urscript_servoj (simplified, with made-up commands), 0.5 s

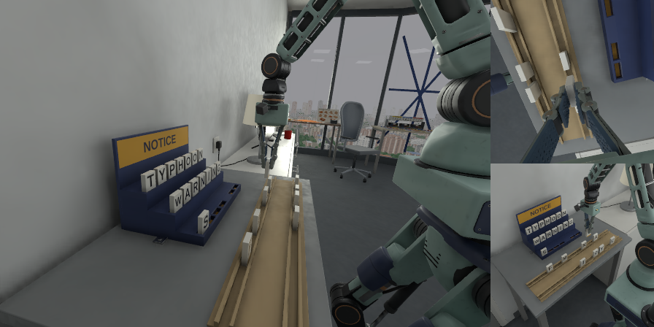R joints 8 27 -11 113 8 41 -114, 450 -133 127, -1 1 -100, 100 -2 -1, 11. Torso joints 373. Base. Camera 392 544 312, 18 -94 -28, -98 -21 6
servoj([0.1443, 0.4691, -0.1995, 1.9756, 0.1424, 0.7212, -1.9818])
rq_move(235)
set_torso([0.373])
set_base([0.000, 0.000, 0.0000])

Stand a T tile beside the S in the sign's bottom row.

servoj([-0.0707, 0.4895, -0.2012, 1.8496, 0.1370, 0.8300, -1.7527])
rq_move(255)
set_base([0.000, 0.000, -0.0001])
